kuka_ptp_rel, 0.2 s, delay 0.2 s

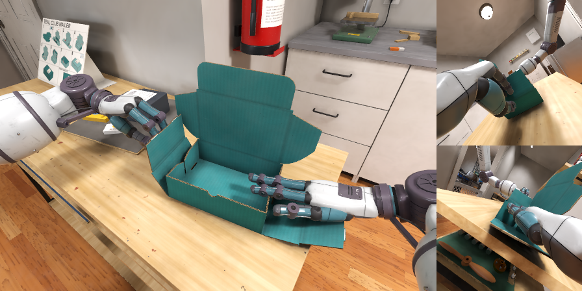R joints 46 35 -28 72 109 -83 -90, 637 -205 -20, -8 49 -87, -6 87 49, 35, tips 72 128 92, 37 176 121, 7 191 125. L joints 36 35 -17 91 116 -73 -80, 619 147 104, 5 -70 -71, -4 71 -70, 21, tips 21 -38 153, 30 -78 154, 6 -80 154. Torso joints 501. Base. Camera 299 -211 441, 68 39 -62, 47 -88 -3

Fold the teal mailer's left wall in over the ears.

R: PTP_REL {A1 0.08, A2 0.03, A3 0.04, A4 0.08, A5 0.02, A6 -0.03, A7 0.06}
R: GRIP(19.3)
R: SET_index({index_x -0.1, index_y 1.4, index_z -1.3})
L: PTP_REL {A1 0.47, A2 -1.23, A3 -1.32, A4 0.01, A5 -1.18, A6 1.28, A7 0.23}
L: GRIP(21.6)
L: SET_middle({middle_x -0.3, middle_y 1.3, middle_z 0.6})
